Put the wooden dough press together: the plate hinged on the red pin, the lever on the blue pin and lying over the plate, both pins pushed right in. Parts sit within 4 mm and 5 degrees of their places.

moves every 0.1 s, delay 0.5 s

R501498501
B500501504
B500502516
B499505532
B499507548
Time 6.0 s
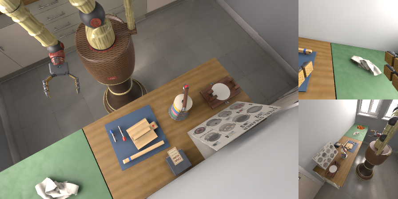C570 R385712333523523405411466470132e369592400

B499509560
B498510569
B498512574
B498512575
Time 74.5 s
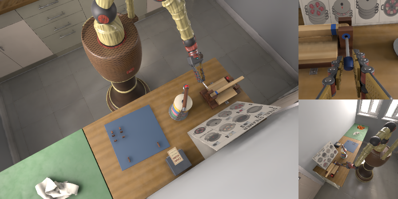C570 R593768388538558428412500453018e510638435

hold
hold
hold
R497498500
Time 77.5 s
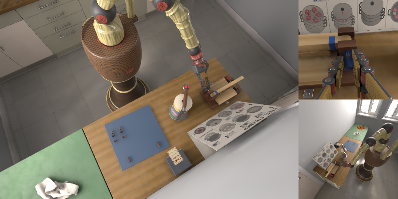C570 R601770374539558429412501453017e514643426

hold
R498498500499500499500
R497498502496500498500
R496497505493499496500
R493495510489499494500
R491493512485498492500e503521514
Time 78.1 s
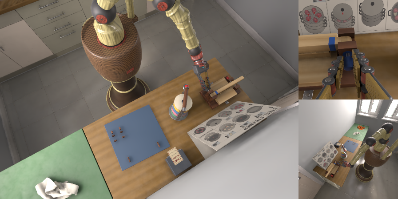C570 R601770374539558429412501453017e514643426

R492493511486498492500e507519513
R495495508490498494500
R498496504495499496500
R497498501498500499500
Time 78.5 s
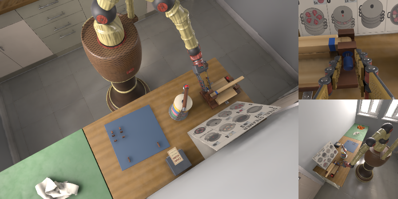C570 R601770374540555427412501452027e514645428

hold
R498498500500500500473
hold
hold
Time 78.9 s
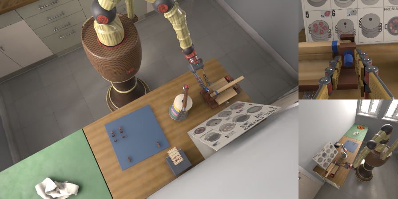C570 R599768378547536419413501450027e515651432

hold
hold
hold
hold
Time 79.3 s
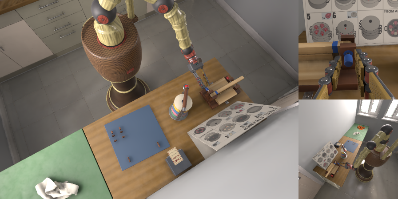C570 R598768379547534419413501450027e515652433

hold
R499498500
R500498498
R501498495
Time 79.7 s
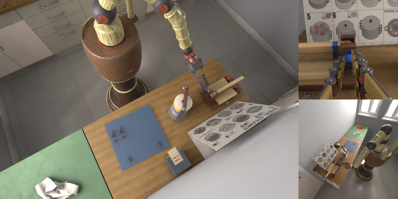C570 R598768379547534419413501450010e515652433

R503499492
R504499490
R506499487
R507499487
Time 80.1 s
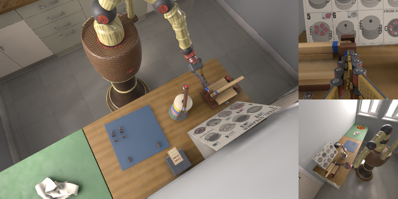C570 R598768379547534419413501450000e515652433

R505499489
R505500490
hold
hold
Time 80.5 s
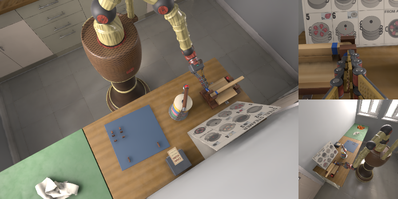C570 R600768376547534419413501450000e515653431

R502499495
R499497500500500499540
R494490507502500501540
R489481516504500503540
